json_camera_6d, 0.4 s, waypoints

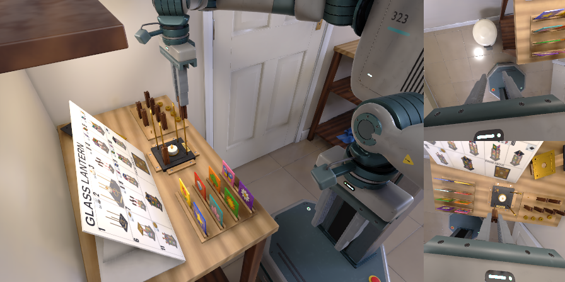R -86 -121 728, 1 75 66, -50 -57 66, 17. L 227 173 485, 1 75 66, -50 -57 65, 46. Base. Camera 630, -1 -75 -66
{"right": {"position": [-0.086, -0.121, 0.728], "rotation": [-0.867, 0.335, -0.370, -0.499, -0.567, 0.656], "gripper": 0.017}, "left": {"position": [0.227, 0.173, 0.485], "rotation": [-0.865, 0.337, -0.373, -0.502, -0.565, 0.654], "gripper": 0.046}, "base": [0.000, 0.000, 0.000]}

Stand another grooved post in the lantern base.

{"right": {"position": [-0.087, -0.044, 0.796], "rotation": [-0.867, 0.334, -0.370, -0.499, -0.566, 0.656], "gripper": 0.010}, "left": {"position": [0.226, 0.173, 0.485], "rotation": [-0.865, 0.337, -0.373, -0.502, -0.565, 0.654], "gripper": 0.046}, "base": [0.000, 0.000, 0.000]}
